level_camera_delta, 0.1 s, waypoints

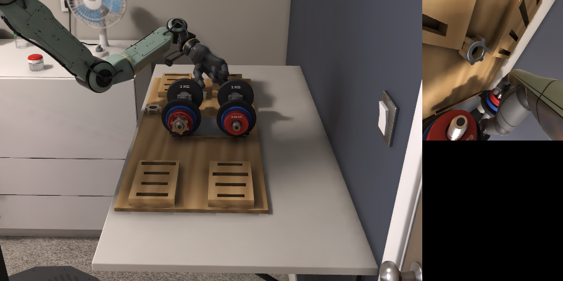R 12 644 1528, 13 30 -95, 87 42 25, 46, tips 20 14 148, 19 106 149, 7 52 89, -13 48 79. Base. Camera 738, 0 48 88, 100 -1 0

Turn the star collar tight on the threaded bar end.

R501501505500500499511t500500500i496522495m500500500r500500499
